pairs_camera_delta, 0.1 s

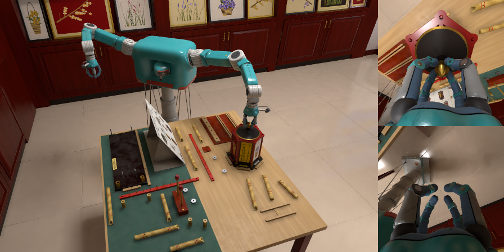R -664 -355 1918, 1 80 59, -44 -53 73, 21, tips 0 -17 123, 17 0 123, 0 17 123, -17 0 123. L 345 -10 1560, 2 80 59, 52 50 -69, 21, tips 0 18 123, 16 0 123, 0 -17 123, -20 0 124. Base. Camera 1178, -2 -80 -59

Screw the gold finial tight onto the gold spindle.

R: position x=-1 y=+0 z=+0 grip=+1 thumb thumb_x=+0 thumb_y=+0 thumb_z=+0 index index_x=+0 index_y=+0 index_z=-1 middle middle_x=+0 middle_y=+0 middle_z=+0 ring ring_x=+0 ring_y=+0 ring_z=+0 | L: position x=-3 y=+0 z=-1 rotation rx=+0.6 ry=+24.2 rz=+17.7 grip=-15 thumb thumb_x=+0 thumb_y=-14 thumb_z=-7 index index_x=-19 index_y=+0 index_z=-10 middle middle_x=+0 middle_y=+20 middle_z=-10 ring ring_x=+22 ring_y=+0 ring_z=-11
